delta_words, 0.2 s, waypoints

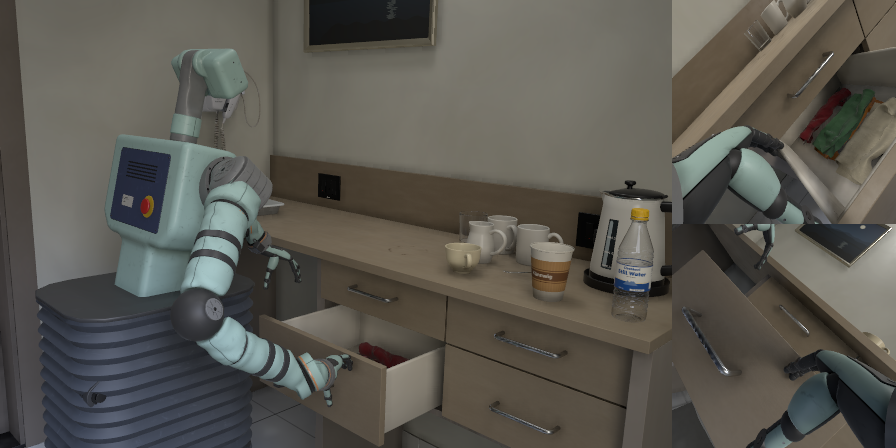R 16 647 1359, 25 84 49, 38 -55 75, 81, tips 13 -11 103, 18 89 104, 4 89 105. L -137 501 1666, 6 100 -3, -82 4 -57, 81, tips 13 10 103, 18 -89 104, 3 -90 105. Base. Camera 1259, 0 20 98, 100 -2 0

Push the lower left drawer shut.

R right 21 down 3 away 23 tipaway 2 cw 2 tipright 1t500500500i500500500m497505499 L right 0t500501500i500500500m500500500 B500500500
